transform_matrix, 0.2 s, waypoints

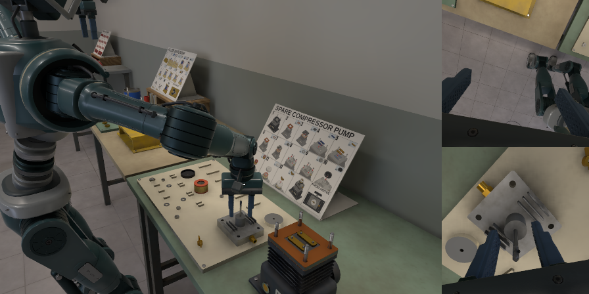R 411 -388 65, 0 0 -100, -81 58 0, 42. L 283 396 512, 0 0 -100, 0 -100 0, 110. Base. Camera -95 -960 605, 55 73 -40, 80 -60 0
right matrix: -0.584 -0.812 -0.001 0.411 -0.812 0.584 0.003 -0.388 -0.002 0.003 -1.000 0.065; gripper: 0.042
left matrix: 1.000 0.001 0.002 0.283 0.001 -1.000 0.000 0.396 0.002 0.000 -1.000 0.512; gripper: 0.110
base: 0.000 0.000 0.000

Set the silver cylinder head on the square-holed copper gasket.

right matrix: -0.583 -0.812 0.000 0.411 -0.812 0.583 0.003 -0.388 -0.002 0.002 -1.000 0.050
left matrix: 1.000 0.001 0.002 0.283 0.001 -1.000 0.000 0.395 0.002 0.000 -1.000 0.512
